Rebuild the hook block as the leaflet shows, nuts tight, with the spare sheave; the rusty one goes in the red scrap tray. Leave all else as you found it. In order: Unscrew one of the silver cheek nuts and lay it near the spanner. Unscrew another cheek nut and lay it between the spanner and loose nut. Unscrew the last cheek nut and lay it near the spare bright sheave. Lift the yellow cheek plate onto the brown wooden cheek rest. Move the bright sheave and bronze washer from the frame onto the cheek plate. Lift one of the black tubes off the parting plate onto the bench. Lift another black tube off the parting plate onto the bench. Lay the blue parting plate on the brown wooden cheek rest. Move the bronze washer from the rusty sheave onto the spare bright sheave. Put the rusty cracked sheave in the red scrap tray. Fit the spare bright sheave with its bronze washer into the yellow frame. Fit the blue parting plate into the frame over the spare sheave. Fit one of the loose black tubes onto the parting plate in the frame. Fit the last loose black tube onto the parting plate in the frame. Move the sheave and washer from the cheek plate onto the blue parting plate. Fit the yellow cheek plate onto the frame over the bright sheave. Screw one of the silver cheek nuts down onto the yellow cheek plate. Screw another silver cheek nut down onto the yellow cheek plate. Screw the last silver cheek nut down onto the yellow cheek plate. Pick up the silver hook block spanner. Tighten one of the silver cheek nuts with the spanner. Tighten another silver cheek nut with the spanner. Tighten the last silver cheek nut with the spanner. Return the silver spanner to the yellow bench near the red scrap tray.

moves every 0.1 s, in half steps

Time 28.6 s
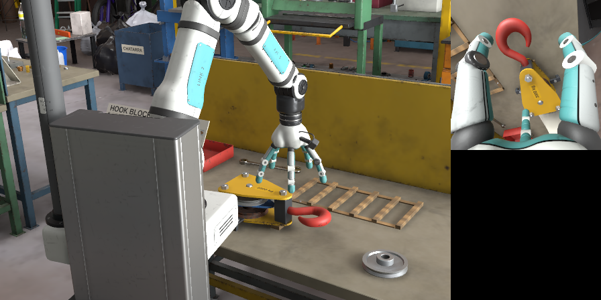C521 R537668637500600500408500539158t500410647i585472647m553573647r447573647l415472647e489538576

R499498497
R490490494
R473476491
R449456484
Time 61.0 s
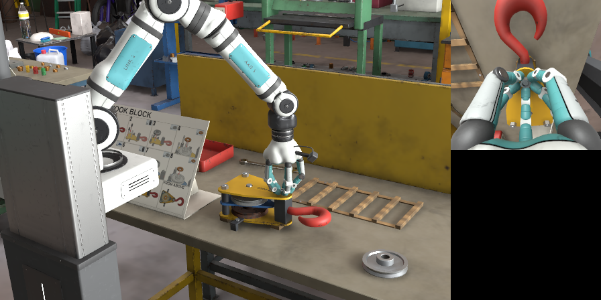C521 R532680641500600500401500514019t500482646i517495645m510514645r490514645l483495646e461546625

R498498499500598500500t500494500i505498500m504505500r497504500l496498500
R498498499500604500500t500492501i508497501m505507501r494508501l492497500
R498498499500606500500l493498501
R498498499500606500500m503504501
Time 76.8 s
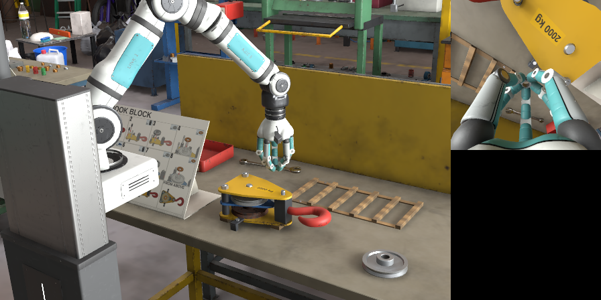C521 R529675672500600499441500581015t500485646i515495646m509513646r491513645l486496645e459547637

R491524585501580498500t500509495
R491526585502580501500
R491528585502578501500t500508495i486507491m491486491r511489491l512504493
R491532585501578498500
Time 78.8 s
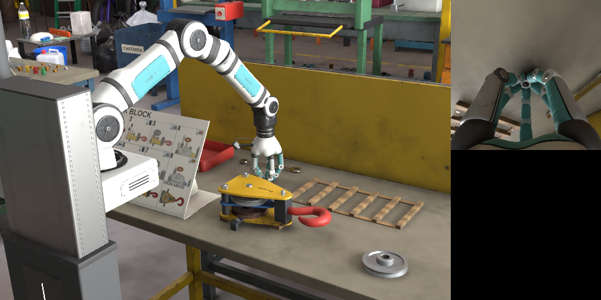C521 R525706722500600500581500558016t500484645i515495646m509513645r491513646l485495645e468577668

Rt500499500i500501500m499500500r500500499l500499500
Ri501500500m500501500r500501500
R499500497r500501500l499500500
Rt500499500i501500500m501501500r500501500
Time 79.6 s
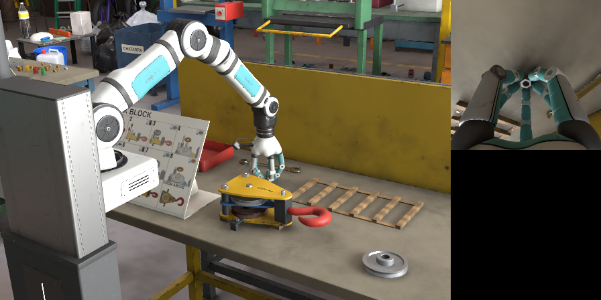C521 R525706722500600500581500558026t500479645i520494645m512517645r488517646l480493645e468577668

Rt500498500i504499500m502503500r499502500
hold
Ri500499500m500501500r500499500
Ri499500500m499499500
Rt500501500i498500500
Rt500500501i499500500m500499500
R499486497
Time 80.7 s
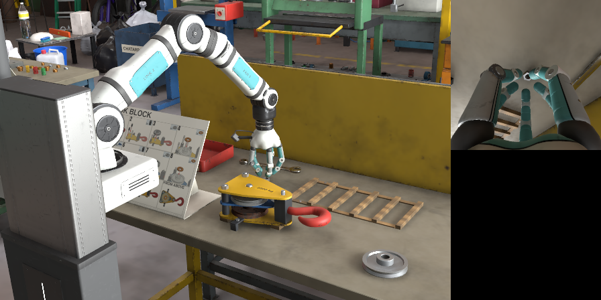C521 R524698720500600500588500548032t500476647i523493646m514520646r486519646l478493646e466571666

R484450457500574500500
R480452451500586500500
R480456451500590500500
R480460451500592500500
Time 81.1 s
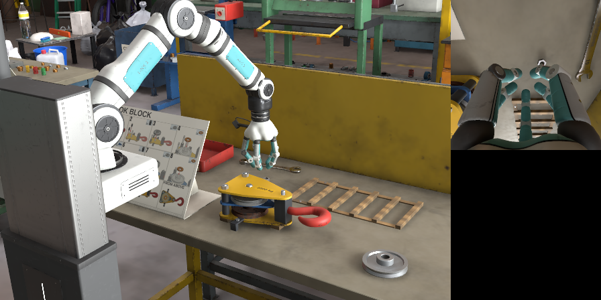C521 R520688711501600500599499490033t500475647i524492646m515520646r486520647l476492647e461560658

R480462448500594500500
R481464447500596500500
R480468448500596500500
R478470447500596500500
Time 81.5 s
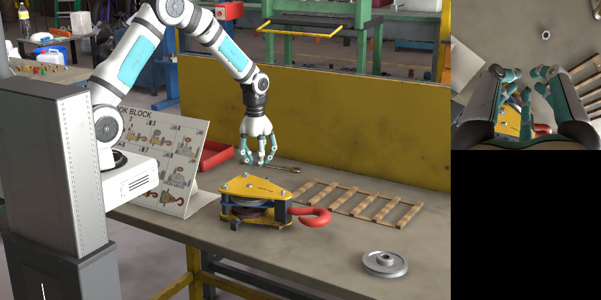C521 R516681700501600500569499427033t500475647i524492646m515520646r485520647l476492647e456551651

R478472447499596502500
R478474447501596503500
R480478448500596500500
R481482447500596500500
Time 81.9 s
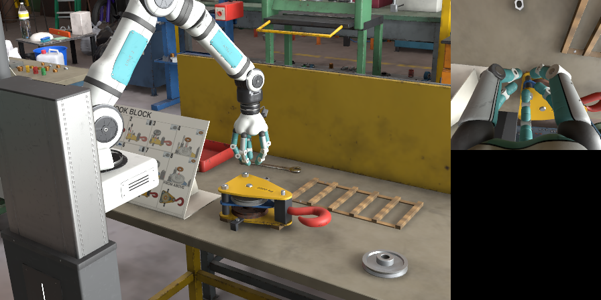C521 R511675689500600500504500400033t500475647i524492646m515520646r485520647l476492647e451544643

R478486447500596500500
R480492451500590500500
R482500456500578500500
R486514468499558502500
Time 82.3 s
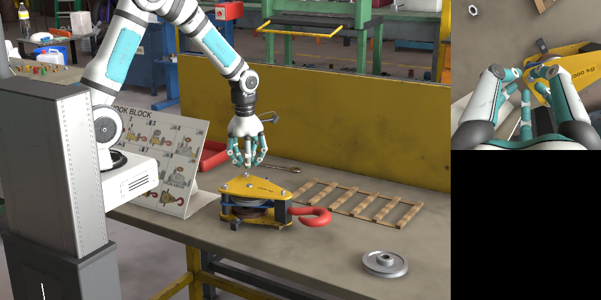C521 R507674679500600501442501419033t500475647i524492646m515520646r485520647l476492647e446540637

R492526481499534502500
R496530491498514499500
R499526495498504499500
R499516497
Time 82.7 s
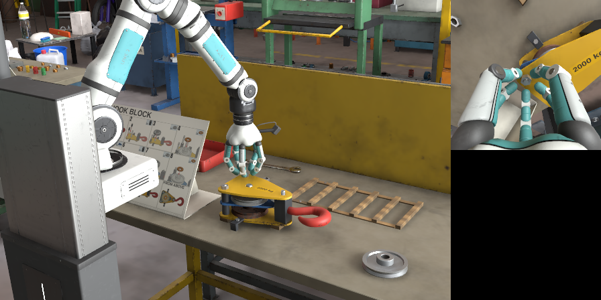C521 R506680676500600499430500429033t500475647i524492646m515520646r485520647l476492647e449542639

hold
R498500499
hold
hold
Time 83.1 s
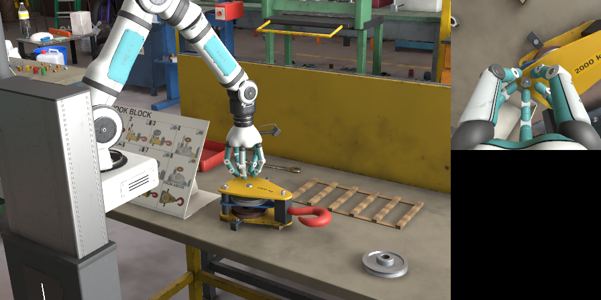C521 R506681676500600499430500429033t500475647i524492646m515520646r485520647l476492647e449542639

Rt500501500
R499500497500498500500t500504500i497501500m498498500r502497500l504501500
R499500497500496500500t500506500i496501500m497497500r503496500l505502500
R499502497502490501500t500506500i496501500m497497500r503496500
R498502499502478501500t500505500i495501500m498496500r503496500l505502500
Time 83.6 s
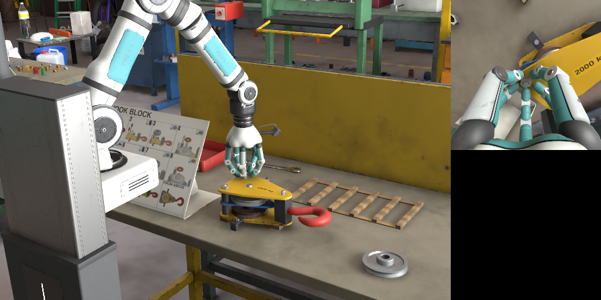C521 R506681676500600500432500426025t500481647i521493646m512518646r488517647l480493647e450542639

R498500499500446500500i496501500m498496500r503496500l501500500
R498500499500412500500t500501499i496501500m498496500
R498500496500396500500t500505498i496501498m497496498r503497498l507502497
R499500497500394500500t500510495i490503494m494492494r507492494l513505493
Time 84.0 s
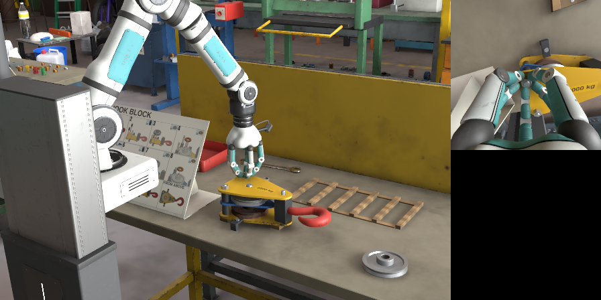C521 R506681676500600500482500402019t500482647i517495646m510515647r490513647l480493647e450542639

R499500497500394500500t500514492i485505490m492486490r510488490l519507489
R500500496500394500500t500513493i486504492
R500498496500394500500l517514489
R500498496500394500500t500512493i488504493m494484491r510487490l514521489
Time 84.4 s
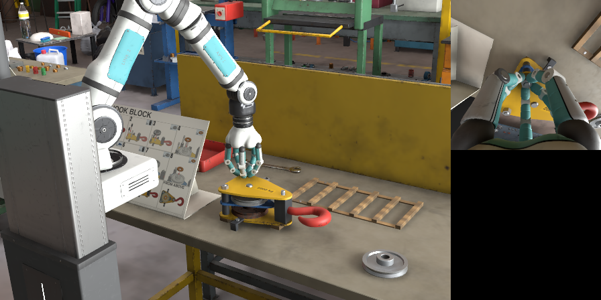C521 R506681677500600500556500417018t500484646i514495644m508516645r490513645l486483646e450542639

R500498496500392500500r510488491l510526490
R500498496500392500500i490504494r510487491l507531490
R501498498500394500500r511486490l513503492
R501498498500394500500i490508493m492486491r509486490l516492492
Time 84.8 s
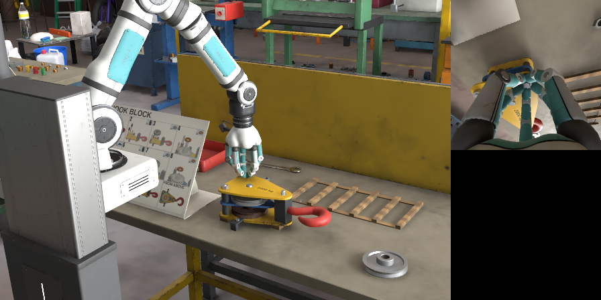C521 R506681676500600500598500481015t500486645i513493644m509515645r491513645l485501644e450542639

R501498498500394500500t500510494i490509493m491487491l517488492
R500498500500394500500i490510493r509487491l515491493
R500498500500394500500
R498498499500394500500i490507493m495486492r512489491l509504495
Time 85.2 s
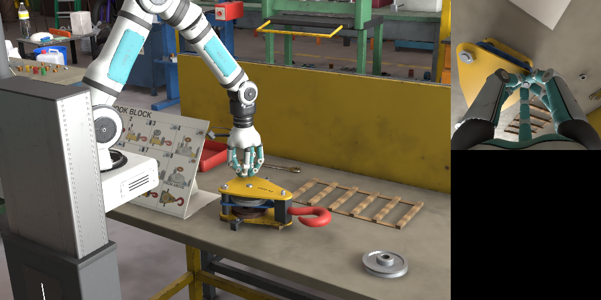C521 R506681676500600500582500557015t500486645i514496644m506516645r488511645l491487643e450542639

R498498499500394500500i491507494m496486492l508514494
R500498500500394500500
R500498500500394500500r514489490l509512493
R500498500500394500500
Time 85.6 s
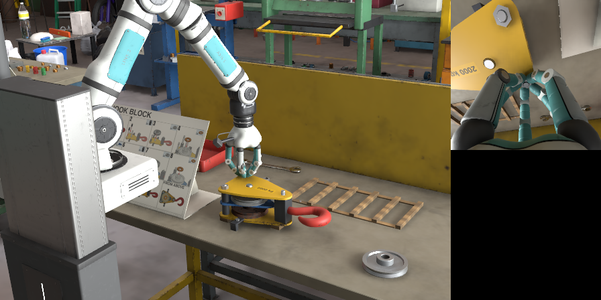C521 R506681676500600499518501598015t500486645i514496644m507516645r489511645l489490643e450542639

R499498502500394500500r513489490l511509493
R497498501500394500500
R497498501502396501500
R497498501502396501500l512508492
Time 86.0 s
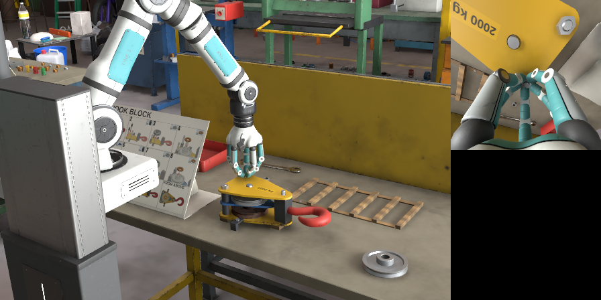C521 R506681676500600499451501587015t500486645i514495644m507515645r489512645l489490643e450542639

R497498501500394500500
R496498500500394500500
R496498500500394500500t499511494i491508494m495486492r513489490l512506492
R496498500500394500500
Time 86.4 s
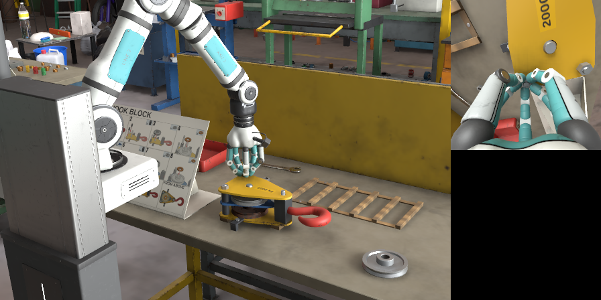C521 R506681676500600499402500518015t500486645i514495644m507515645r490512645l489490643e450542639

R497498498500394500500
R497498498502422501500t499511493l510510493
R497500498502464501500
hold
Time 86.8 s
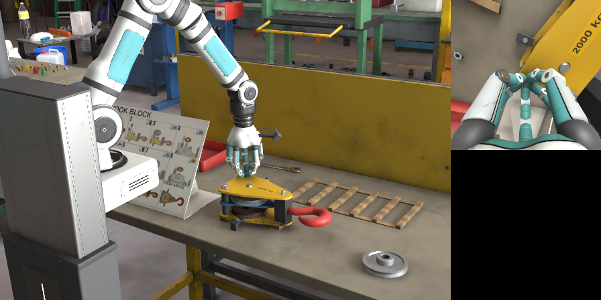C521 R506681677500600500407500464015t500487645i515495645m508516645r490512645l489491643e450542639

hold
R495496497499504502500t499507496i494505496m496490495r509492494l507506496
R495494497499506502500t500502499i498502499m499497499r503497499l502502499
R495494497500512500500t500499500i501500500m500501500r499500500l500499500
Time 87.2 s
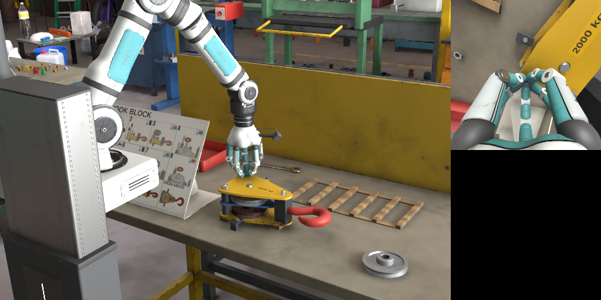C521 R506681677500600500406500465016t500486645i515495645m508516646r490513646l489491643e449542639

R495494497500522500500l499500500
R497496498500556500500t500500499m500501499r500501499
R499498497500588500500t500500499i501501499m501501500r499502500l499500499
R499498497500604500500t500498499i503500499m502503500r498504500l498499499
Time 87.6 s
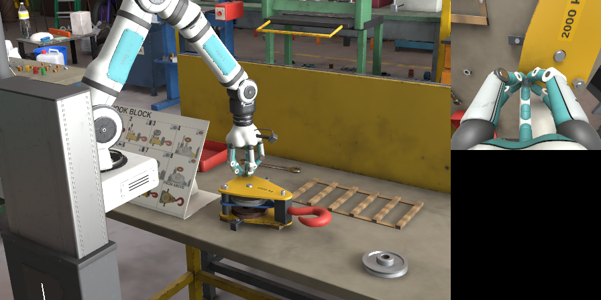C521 R506680677500600500400500503019t500484645i517494645m508517645r490513645l487491644e449542638

R498498496500606500500t500491500i508498500m506506501r495507501l492499501
R498500499500606500500t500489501i508497502m506505501l491500503
R500500500500606500500m505503501r497505501l491501503
R500498500500606500500t500497501
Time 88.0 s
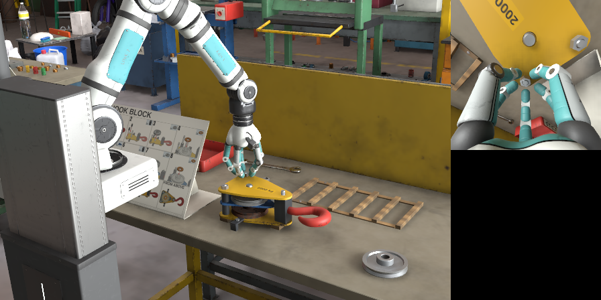C521 R506680676500600500432500573035t500474646i524492646m514522646r485520646l479491645e449542639

R499498497500604500500l496501501
R499498497500604500500
R499500497500606500500
R498500499500606500500
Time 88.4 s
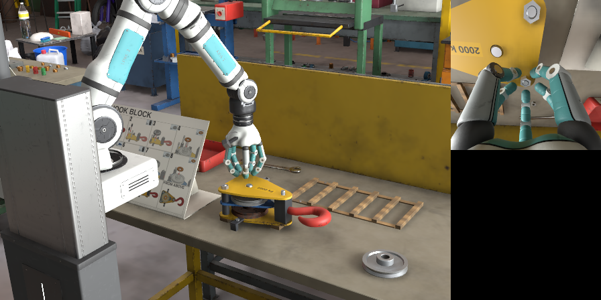C521 R506680676500600500503500600036t500474646i525492646m515522646r485521646l475492646e449542639

R498498499500606500500
R501498498500606500500
R501498498501606498500
R499498497501604498500
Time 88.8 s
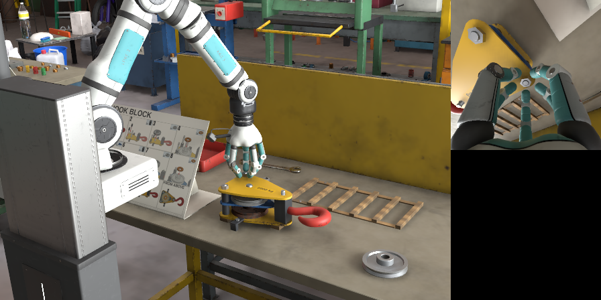C521 R506680676500600500573500568036t500474646i525492646m515522646r485521646l475492646e449542639

R498498499500604500500
R498500499500606500500
R499500497500606500500
R499498497501606498500
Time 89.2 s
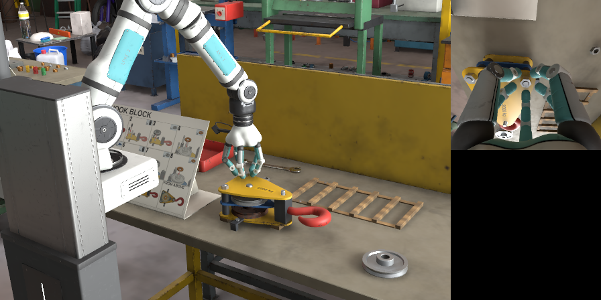C521 R506680676500600499600500497036t500474646i525492646m515522646r485521646l475492646e449542639

R499498497501606498500
R498498499500604500500
R498498499502604501500
R501498498501606498500
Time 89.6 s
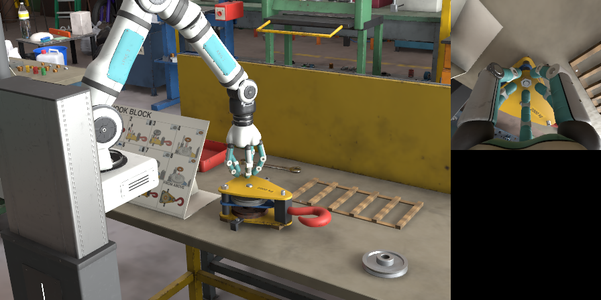C521 R506680677500600500569500427036t500474646i525492646m515522646r485521646l475492646e449542639

R499500497500606500500
R498500499500606500500
R499498497500606500500
R499498497501604498500
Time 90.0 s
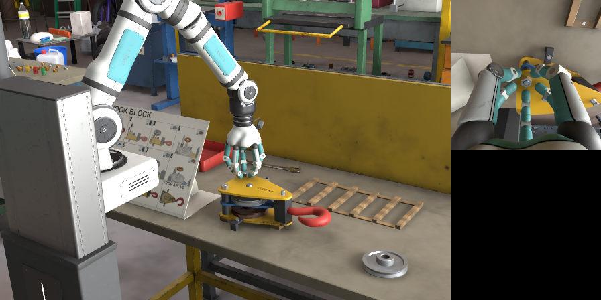C521 R506680676500600500496500400036t500474646i525492646m515522646r485521646l475492646e449542639

R498498499501604498500
R498498499500606500500
R500498500500578500500
R501500498500536500500
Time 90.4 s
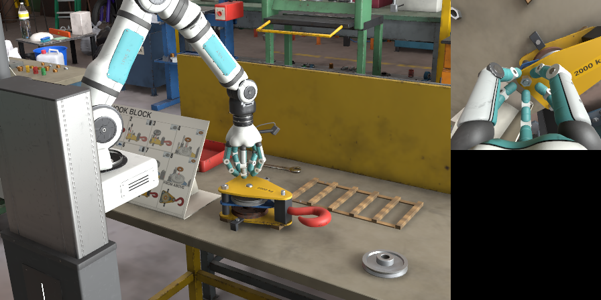C521 R506680676500600500432500426036t500474646i525492646m515522646r485521646l475492646e449542639

hold
hold
Rm501500500
R498500499500498500500t500503500i497501500m499497500r502497500l503501500
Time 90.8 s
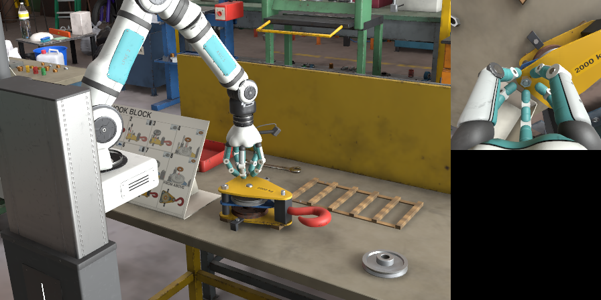C521 R506680676500600500430500429036t500474646i525492646m515522646r485521646l475492646e449542639

R498502499500494500500t500507500i494502500m497494500r504494500l506502500
R499504497500490500500t500510500i491503500m495492500r503496500l509503500
R499504497500478500500t500504500i495502500m497496500r503496500l504502500
R499500497500446500500t500504500i495502500m497496500r503496500l505502500
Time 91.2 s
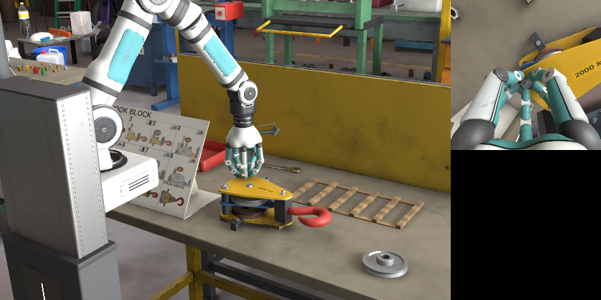C521 R506681676500600500440500420022t500481647i518495646m511515646r488516646l481494647e450542639

R498500499500412500500t500502498i497501498m498498498r503497498l504502497
R498500499500396500500t500506497i492502496m495494496r505494496l510503495
R499500497500394500500t500506497i491501495m495493495r505494495l511504494
R499500497500394500500t500505497i490501494m495492495r505493495l512506493
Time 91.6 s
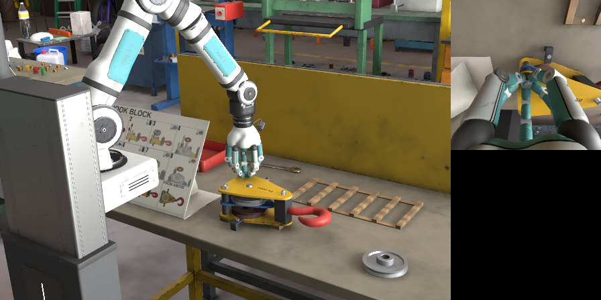C521 R506681677500600500511500401016t500485645i517497646m509515645r491513645l482488647e450542639

R499500497500394500500t500505497i489501494m495491494r505492495l512511492
R499498497500394500500t500505497i488501494m494489494r506491494l512517491
R499498497500394500500t500505497i488501494m494488493r507490493l510522491
R500498496500394500500t500506497i487501493m494486492r508488492l509527491
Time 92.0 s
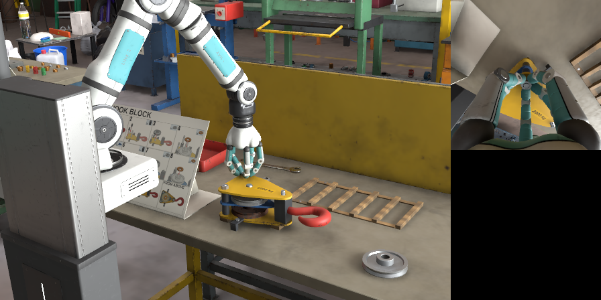C521 R506681677500600500578500437017t500486644i515497645m508515645r490514645l488481645e450542639

R500498496499394502500i487500493m495484491r509486491l508530491
R499498497499394502500t500508496i487502493r510487491l512507492
R499498497500394500500t500510494i486505491m493488492r508489492l516490492
R498498499501394498500i486506492m492489493r506489493l516486493
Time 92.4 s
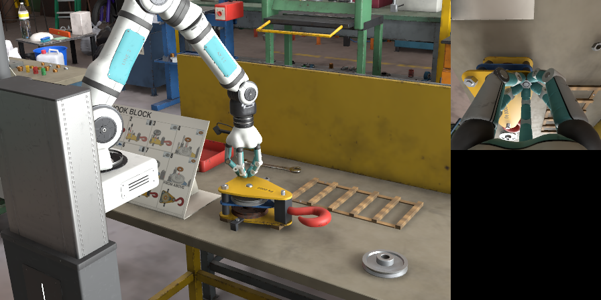C521 R506681676500600500599500511015t500485645i516496645m509513645r491512644l486496644e450542639

R498498499500394500500i486507491
R498498499500394500500i486505491r508491493l514495492
R498498499500394500500m496487493r510493493l512499493
R498496499500394500500
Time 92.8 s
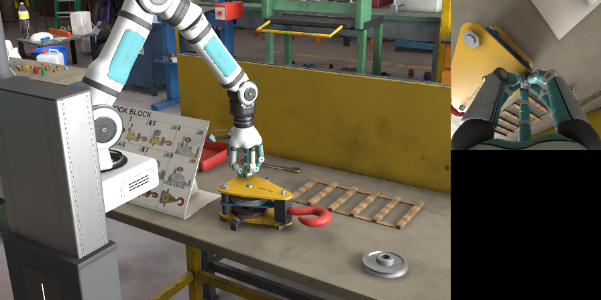C521 R506681676500600500562500578015t500485644i516498644m506515645r488510644l488489644e450542639

R498498499500394500500t500511494r512494494
R498498499500394500500
R499496497500394500500
R498498499500394500500t499511493i486503492m497487493r512495493
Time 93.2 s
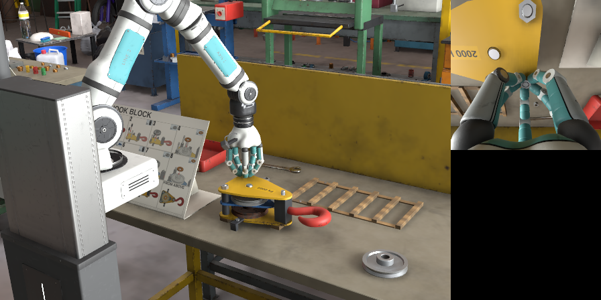C521 R506681676500600500489500599015t500485645i516498645m507514645r489511645l488489644e450542639

R498498499500394500500
R498498499500394500500
R498498499500396500500
R498496499500396500500i486503492m498487493r512496494
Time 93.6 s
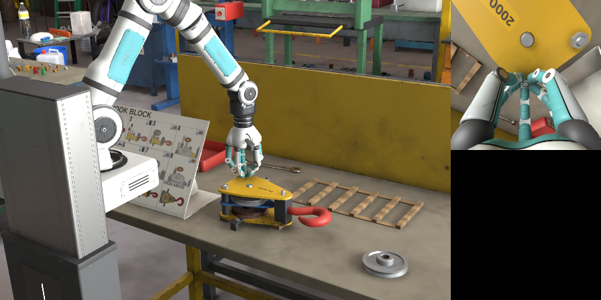C521 R506681676500600499422500563015t500485644i516497645m507514645r489511644l488489644e450542639

R498496499500394500500
R498498499500394500500
R498498499500394500500
R498498499502394501500
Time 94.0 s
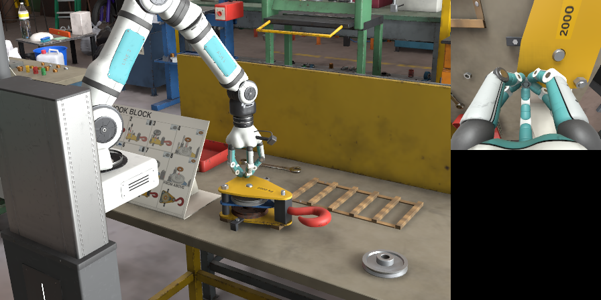C521 R506681676500600499401500489015t500485644i516496645m508514645r491512644l488490644e450542639

R499498497502422501500
R499498497500464500500t499512493r510495495
hold
Rt499508496i490503495m500491496r507500498l506500497
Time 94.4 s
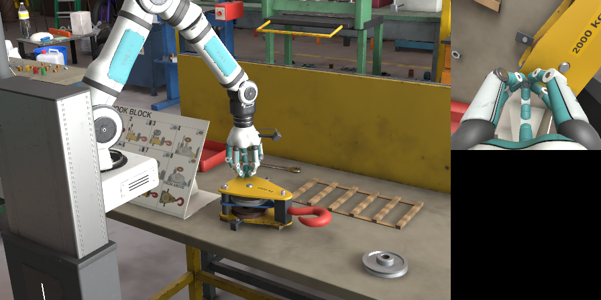C521 R506681676500600499407500463015t500485644i516496645m509514645r491512644l488490644e450542639

Rt499508496m499493497r505498498
R498496499t500504498i495501498m500496498r503500499l503500499
R498494499500504500500t500500499i499500500m499500500r500499500l501499500
R499494497500508500500t500500499i500500499r500500499l500499500
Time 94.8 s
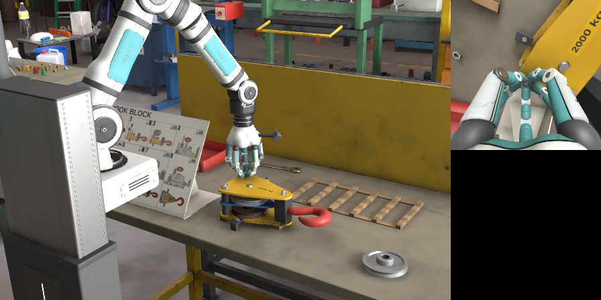C521 R506681676500600499406500465018t500483645i518496646m509515645r490513645l487490645e449542639

R499494497501514498500t500500499i500500499m500500499r499500499l500499499
R499494497501540498500t500499500i500500499m500500499r499501499l500499499
R498496499500576500500t500499500i501500500m501501500r499501500l499499499
R498498499502598501500t500495500i505498500m504505501r497505501l494499500
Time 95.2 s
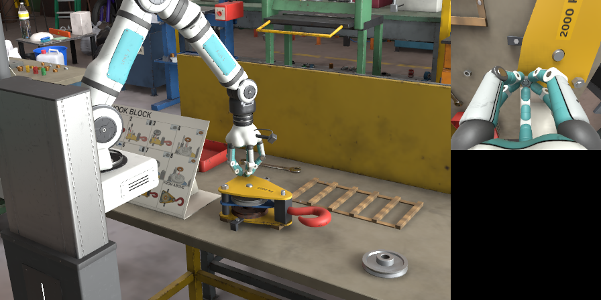C521 R506680676500600500400500505020t500482645i518496645m510515645r489514644l486489644e449542639

R498500499500604500500t500492501i506497501m505506501r496506501l491501501
R499498497500606500500t500492501i506497501m505505501r496506501l491502502
R501498498500606500500t500496501r497504501l494502502
R499498497500606500500l497502502
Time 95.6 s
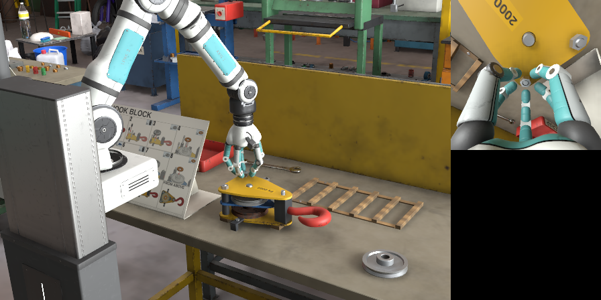C521 R506680676500600500433500574035t500474646i524493646m515521646r485520646l477491646e449542639

R498500499500606500500t500500501m501501501l498501501
R498498499500606500500r499501501
R501498498500606500500
R501498498501604498500
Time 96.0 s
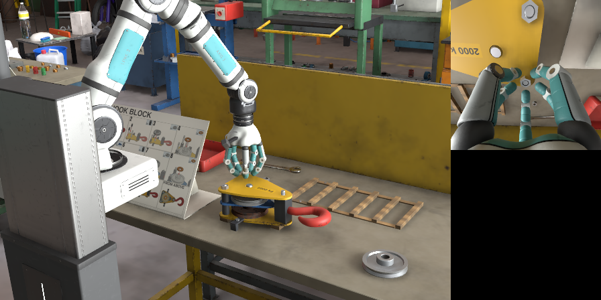C521 R506680676500600500505500600037t500474647i525492646m515521647r484521646l475491647e449542639

R498500499500604500500
R498498499500606500500
R499498497500606500500
R499498497500606500500
